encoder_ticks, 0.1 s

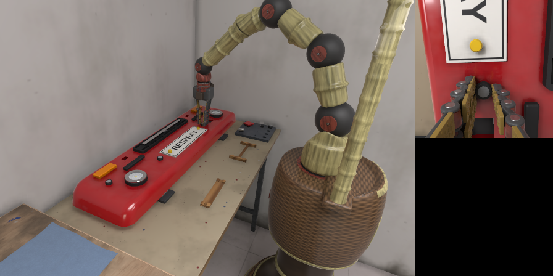R joints 17 21 29 81 0 48 -107, 623 -181 917, -1 0 -100, 100 1 -1, 21. Torso joints 192. Base. Camera 69 958 1471, 37 -81 -46, -90 -43 3
2241,2289,2382,2972,2045,2598,828,21,192,0,0,2048

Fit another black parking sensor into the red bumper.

2240,2290,2382,2970,2045,2600,829,38,192,0,0,2048
